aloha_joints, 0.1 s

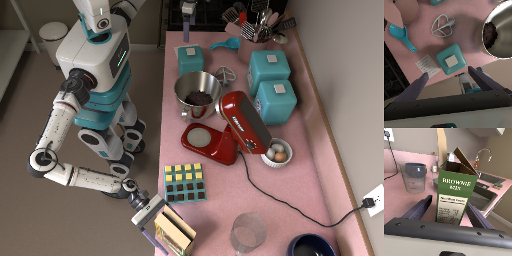R joints 96 89 -124 99 -13 -39 114, 555 -640 83, 84 -47 -28, -49 -87 0, 101. L joints 129 57 -98 104 117 -109 50, 390 288 268, 0 0 -100, 0 -100 0, 128. Torso joints 389. Base. Camera 634 -901 1186, -10 56 -82, 98 22 3
[2.254, 0.995, -1.702, 1.807, 2.049, -1.908, 0.872, 1.00, 1.681, 1.549, -2.166, 1.726, -0.221, -0.683, 1.985, 0.79, 0.389, 0.000, 0.000, 0.000]

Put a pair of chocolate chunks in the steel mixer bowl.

[2.248, 1.003, -1.705, 1.820, 2.043, -1.899, 0.874, 1.00, 1.675, 1.632, -2.126, 1.837, -0.199, -0.715, 1.909, 0.78, 0.394, 0.000, 0.000, 0.000]
